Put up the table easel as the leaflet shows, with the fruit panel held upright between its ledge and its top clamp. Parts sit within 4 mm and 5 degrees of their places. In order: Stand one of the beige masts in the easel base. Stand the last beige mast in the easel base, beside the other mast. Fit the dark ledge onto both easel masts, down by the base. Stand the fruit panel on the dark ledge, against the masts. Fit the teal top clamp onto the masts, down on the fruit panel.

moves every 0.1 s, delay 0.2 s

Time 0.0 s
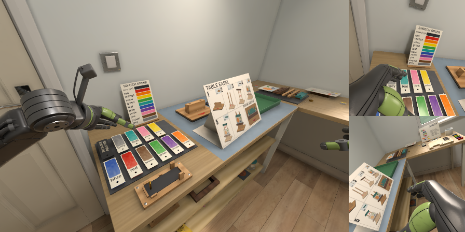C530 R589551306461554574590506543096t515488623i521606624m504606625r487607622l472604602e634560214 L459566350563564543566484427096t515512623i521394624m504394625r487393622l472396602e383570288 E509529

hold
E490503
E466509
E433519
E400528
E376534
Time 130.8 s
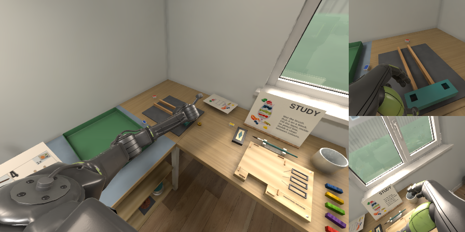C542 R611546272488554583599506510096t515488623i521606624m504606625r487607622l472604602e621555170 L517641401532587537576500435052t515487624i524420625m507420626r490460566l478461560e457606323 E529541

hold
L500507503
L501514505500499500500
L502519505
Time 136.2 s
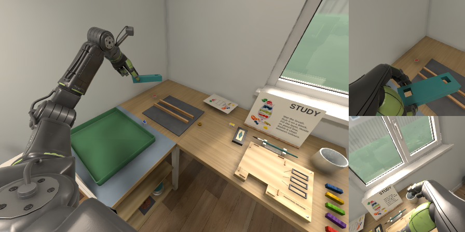C542 R611546272488554583599506510096t515488623i521606624m504606625r487607622l472604602e621555170 L452576402547588500536480409039t515481624i524428625m507428625r490457556l478458551e410571323 E529541

L471498480502500495500
L470502478503498494500
L475503481504498495500
L483501486504498496500
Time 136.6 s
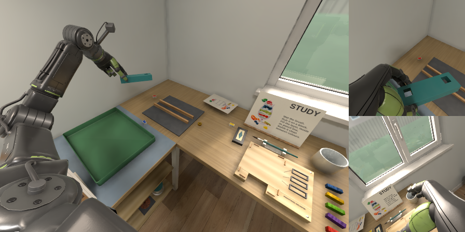C542 R611546272488554583599506510096t515488623i521606624m504606625r487607622l472604602e622555170 L441576396552585502536480409039t515481624i524428625m507428625r490457556l478458551e396568311 E529541

L493500492502499497500
hold
hold
hold
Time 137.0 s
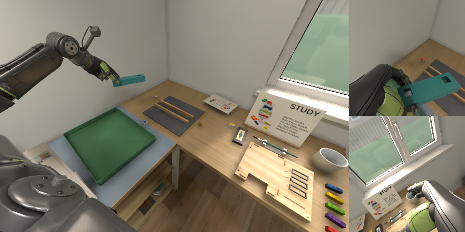C542 R611546272488554583599506510096t515488623i521606624m504606625r487607622l472604602e622555170 L437576392556583506537482409039t515481624i524428625m507428625r490457556l478458551e387553300 E529541

hold
hold
L500498498
L501498498
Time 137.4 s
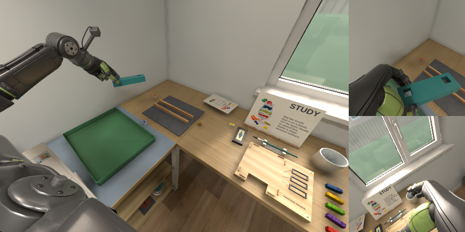C542 R611546272488554583599506510096t515488623i521606624m504606625r487607622l472604602e622555170 L437576392556583506537481409039t515481624i524428625m507428625r490457556l478458551e387554300 E529541

hold
L501499499
hold
hold
B498501502
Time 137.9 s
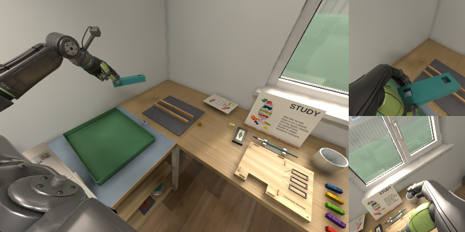C542 R611546272488554583599506510096t515488623i521606624m504606625r487607622l472604602e622555170 L437576392556583506537481409039t515481624i524428625m507428625r490457556l478458551e387553300 E529541

B491505510
B480510520
B469515531
B460520540
B452523548
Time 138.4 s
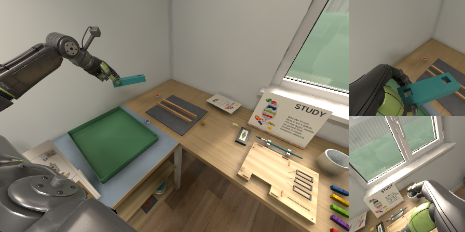C542 R610547272488554583599507510096t515488623i521606624m504606625r487607622l472604602e619555168 L436576392555583505537481409039t515481624i524428625m507428625r490457556l478458551e385552298 E529541

B446526554
B442527558
B440528561
B440527561
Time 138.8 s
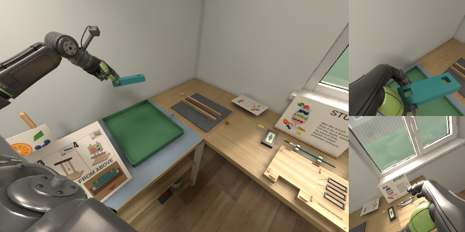C542 R611546272488554583599506510096t515488623i521606624m504606625r487607622l472604602e622555169 L437576392556583506537481409039t515481624i524428625m507428625r490457556l478458551e387553299 E529541

B442526559
B446525555
B452523549
B460520541
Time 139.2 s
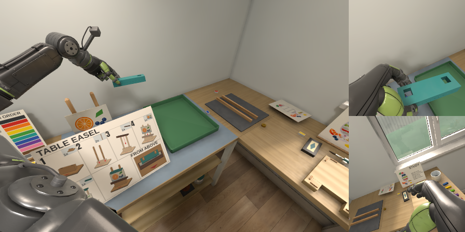C542 R611546272488554583599506510096t515488623i521606624m504606625r487607622l472604602e623555170 L437576392556583506537481409039t515481624i524428625m507428625r490457556l478458551e388553300 E529541

B468516532
B478511522
B489505511
hold
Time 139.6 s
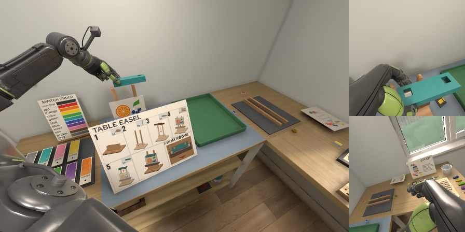C542 R611546273489554583599506510096t515488623i521606624m504606625r487607622l472604602e623555170 L438576392556583506537482409039t515481624i524428625m507428625r490457556l478458551e388554299 E529541

hold
hold
hold
hold
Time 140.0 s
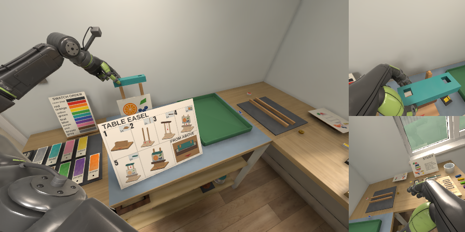C542 R611547273488554583599506510096t515488623i521606624m504606625r487607622l472604602e621555170 L437576392556583506537481409039t515481624i524428625m507428625r490457556l478458551e387553300 E529541

hold
hold
hold
hold
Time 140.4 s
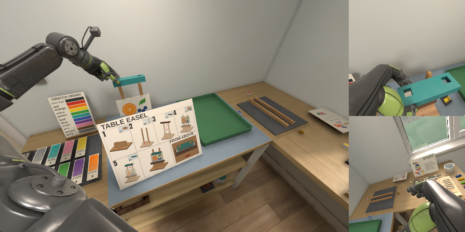C542 R611546272489554583599506510096t515488623i521606624m504606625r487607622l472604602e622555170 L437576392556583506537481409039t515481624i524428625m507428625r490457556l478458551e387553300 E529541

L497501508
L492504517
L489509526
L489510530500500501500
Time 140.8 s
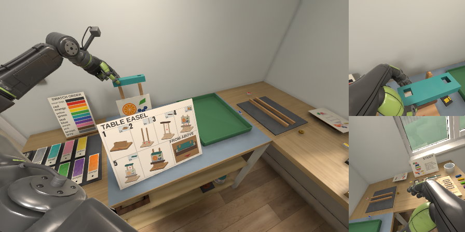C542 R611546272488554583599506510096t515488623i521606624m504606625r487607622l472604602e622555170 L435577396556583506537481409039t515481624i524428625m507428625r490457556l478458551e390562305 E529541

L492512525
L495512516
L498512506
L500512499
